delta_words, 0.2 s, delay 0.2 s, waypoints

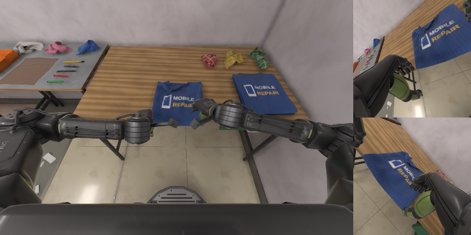R 97 492 357, -6 98 17, -34 -18 92, 56, tips 15 11 124, 21 82 125, 4 82 125, -13 83 121, -27 85 110. L -112 502 307, -2 100 9, 17 9 -98, 57, tips 15 -11 124, 21 -82 125, 4 -83 125, -13 -83 121, -28 -84 109. Base. Head 0 55. Camera 1383, 0 82 58, 100 0 0

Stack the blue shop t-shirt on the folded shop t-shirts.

R right 1 down 3 away 6 tipaway 0t500500501i500500500m500500500r500500500l500500500 L down 3 away 6 tipaway 0 close 1t500500500i500500500m500500500r500500500l500500500 B502500500 E500503
